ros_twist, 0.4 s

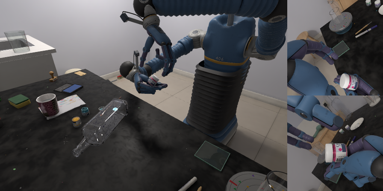R 891 86 174, -42 91 -2, 90 41 -14, 0, tips 14 40 143, 17 50 140, 6 38 65, -9 36 58. L 926 55 249, 18 -4 -98, 5 -100 5, 101, tips 15 17 142, 24 -101 142, 6 -98 142, -9 -31 70. Camera 1340 444 459, -59 -63 -50, -72 69 -1

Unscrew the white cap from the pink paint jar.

right_twist: {linear: {x: 0.000, y: 0.000, z: 0.000}, angular: {x: 0.00, y: 0.00, z: 0.00}}
right_gripper: {position: 0.000}
right_thumb: {thumb_x: -0.001, thumb_y: 0.003, thumb_z: -0.002}
right_index: {index_x: 0.000, index_y: 0.000, index_z: 0.000}
right_middle: {middle_x: 0.000, middle_y: 0.000, middle_z: 0.000}
right_ring: {ring_x: 0.000, ring_y: 0.000, ring_z: 0.000}
left_twist: {linear: {x: -0.016, y: 0.008, z: -0.004}, angular: {x: -0.11, y: -0.43, z: -0.40}}
left_gripper: {position: 0.071}
left_thumb: {thumb_x: 0.000, thumb_y: -0.033, thumb_z: 0.004}
left_index: {index_x: 0.000, index_y: 0.036, index_z: 0.000}
left_middle: {middle_x: -0.002, middle_y: 0.033, middle_z: -0.001}
left_ring: {ring_x: 0.000, ring_y: 0.000, ring_z: 0.000}
